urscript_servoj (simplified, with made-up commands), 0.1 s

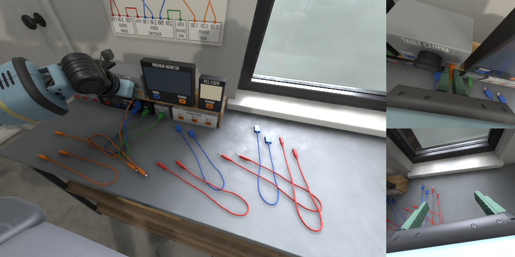R joints 128 80 -63 129 80 -79 42, 506 -343 263, 69 11 -71, 15 -99 -1, 110. L joints 104 67 -65 110 53 -65 46, 631 370 112, 70 0 -71, 0 -100 0, 10. Torso joints 277. Base. Head 17 46. Camera 231 24 433, 67 21 -72, 29 -96 0
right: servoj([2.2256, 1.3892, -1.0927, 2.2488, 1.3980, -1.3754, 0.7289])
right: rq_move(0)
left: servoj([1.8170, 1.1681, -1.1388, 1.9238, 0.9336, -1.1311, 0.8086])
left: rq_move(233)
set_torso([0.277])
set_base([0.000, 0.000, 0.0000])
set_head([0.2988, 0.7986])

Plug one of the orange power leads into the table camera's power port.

right: servoj([2.2261, 1.3916, -1.0919, 2.2508, 1.3992, -1.3750, 0.7290])
left: servoj([1.8100, 1.1905, -1.1347, 1.9627, 0.9326, -1.1384, 0.8265])
left: rq_move(255)
set_base([0.000, 0.000, 0.0005])
